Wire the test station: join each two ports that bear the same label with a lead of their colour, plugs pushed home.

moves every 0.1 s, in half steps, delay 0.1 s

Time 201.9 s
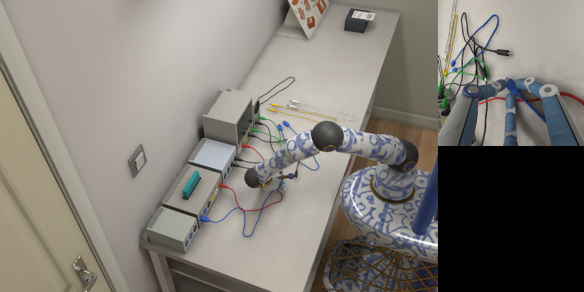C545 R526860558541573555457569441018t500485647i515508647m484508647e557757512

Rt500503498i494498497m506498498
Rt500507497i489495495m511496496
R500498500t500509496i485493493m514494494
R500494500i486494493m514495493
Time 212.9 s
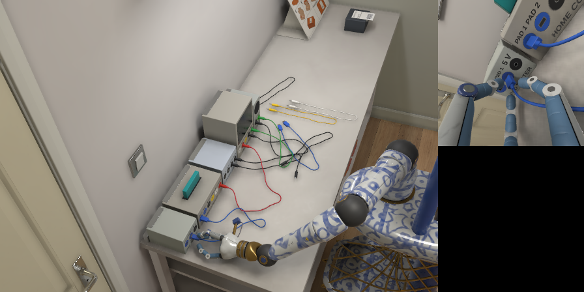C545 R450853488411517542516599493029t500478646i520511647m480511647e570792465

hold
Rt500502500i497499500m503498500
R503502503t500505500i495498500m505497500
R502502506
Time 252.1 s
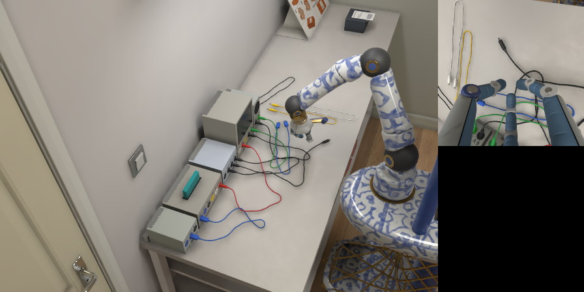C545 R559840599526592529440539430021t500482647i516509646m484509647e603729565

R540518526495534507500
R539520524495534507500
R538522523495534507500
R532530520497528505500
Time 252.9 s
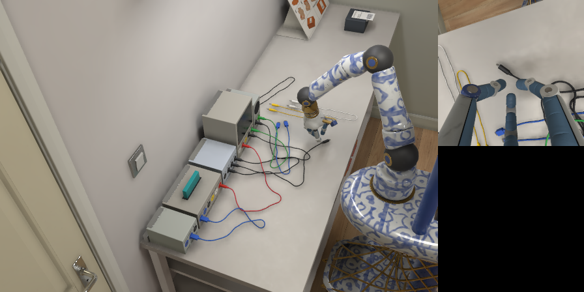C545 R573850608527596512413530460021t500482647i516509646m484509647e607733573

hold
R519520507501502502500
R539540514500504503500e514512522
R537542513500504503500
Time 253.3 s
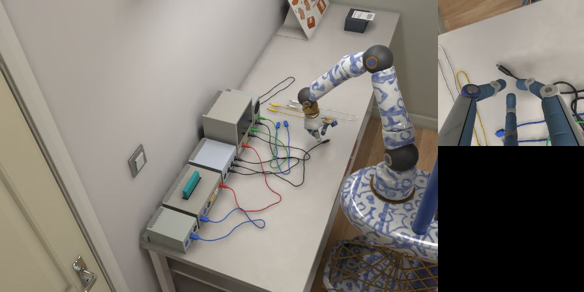C545 R575851608527596512413529461021t500482647i516509646m484509647e607733574

R525536508500504503500
R511526504
R505518503
R501512502
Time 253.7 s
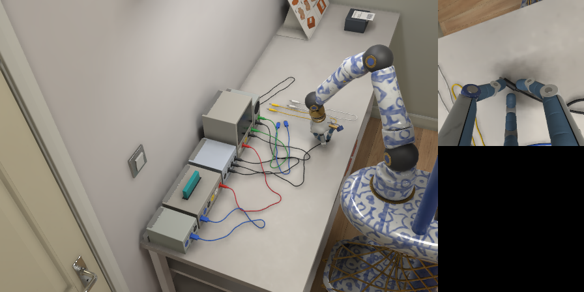C545 R580859610525596511411528463021t500482647i516509646m484509647e609736578

R502508499
R503508500498500501500
R507506502498500504500t500499501
R508506503498500504500
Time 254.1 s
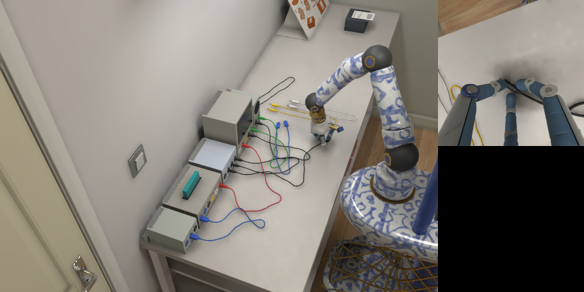C545 R581860610525596511411528463020t500482646i516509646m484509647e608736578

R508506503498500504500
Rt500496502
Rm499500500
R500506500498500501500
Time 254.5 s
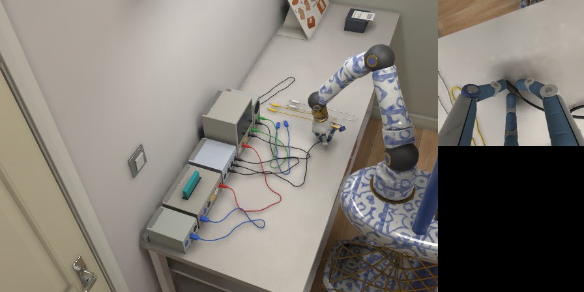C545 R582860611523597511411525463020t500483646i516509646m485509647e610736578

Rt500497502
hold
Rt500498501i499499500m501499500
R500506500502500496500t500499500i497498500m504498500
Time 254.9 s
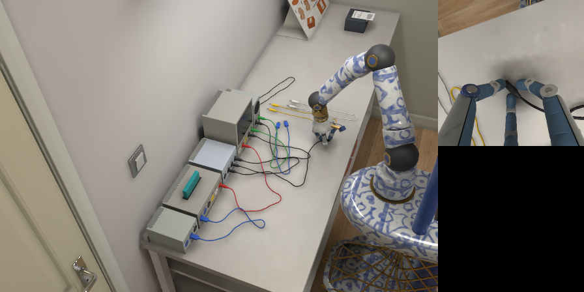C545 R582860611523597510411525463021t500481647i516509646m484509646e610736578

R501506502502500490500
R502506499505500485500i497498500m504498500
R503506500507500481500i497499500m503498500
R503506500509500482500i502501501m503498501
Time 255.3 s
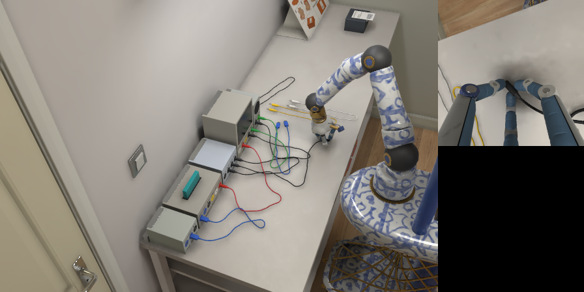C545 R582861611529595512412531463016t500480646i513507646m488507646e607737578

R501504502507500486500t500502499i499500500m501500500
R503502500t500506498i495498498m505498497
R503498500t500509496i491495495m508496494
Ri491495495m509496494
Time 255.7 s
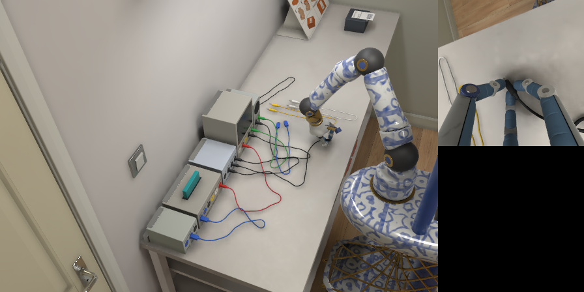C545 R582861611538591516416541465013t500482646i512506645m490505646e602738578

Ri491495495m508496495
Rt500504498m508497496
Ri490496495
R500498500t500506498i488495494m510496495
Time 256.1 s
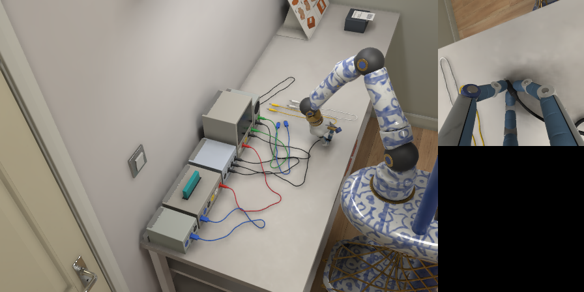C545 R583860611538591516416541465010t500484645i512506645m491504645e602738578

R500490500t500510495i484493490m515494491
R500482500i483492490m516493490
R497472497500498500500
R494462492500494497500
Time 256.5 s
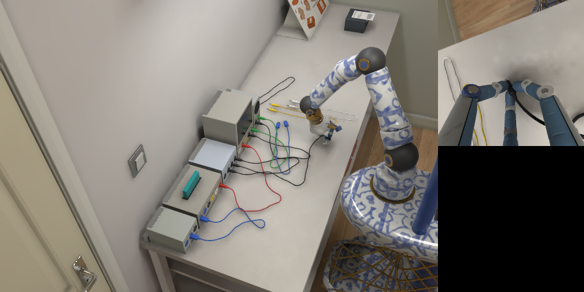C545 R583858611538591517416541465008t500486644i510505644m491504644e603737577

R483450480505484496500
R470444468507476496500m516494490
R454444452509470495500
R442450441509466495500
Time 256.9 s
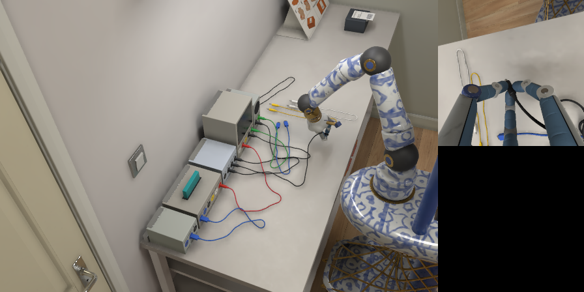C545 R578847606537589525422545456008t500486644i510505644m491504644e604731569

R436458434510466497500t500508496m516495491e488482455
R434464432510466497500e486488462
R434470432510466497500e483492465
R435476430512466498500e478496468
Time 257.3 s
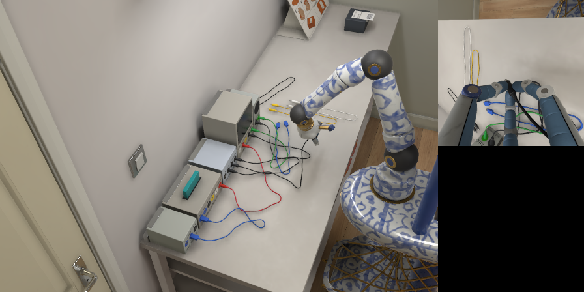C545 R563838593531586541438551441008t500486644i510505644m491504644e601727558

R433480428510466499500
R432482429510464499500i483493490m517496491
R430486431511464501500
R432492429511466504500
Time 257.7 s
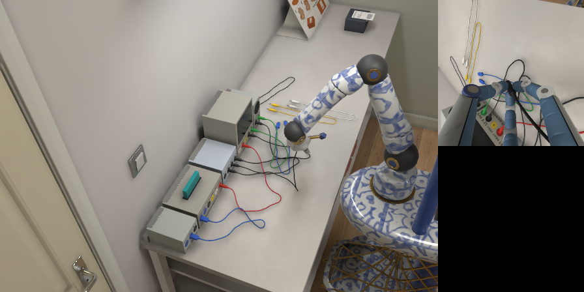C545 R548833578519581555455557431008t500486644i510506644m491504644e596726552

R432496429511466504500
R432498429511466504500
R432500429510464505500e459518485
R432500429510464505500i482493489e460520484
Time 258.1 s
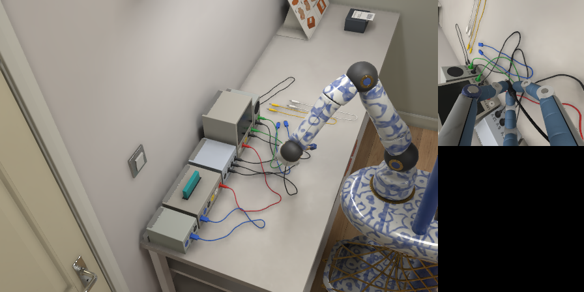C545 R532832563501576565473563427008t500486644i510506644m491504644e588729547

R432500429510464505500e461520478
R432500429508464506500t500507497e464520476
R433500431508464509500m518496490e465520477
R433502431508464509500
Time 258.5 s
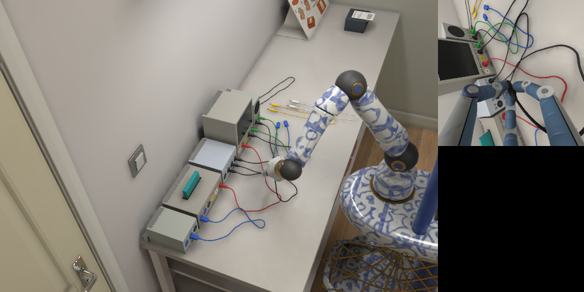C545 R517832547481571567490567426008t500486644i510506644m491504645e579733543

R433502431508464509500
R430502431508464509500m518496490
R432506432506464510500
R433510434505464512500
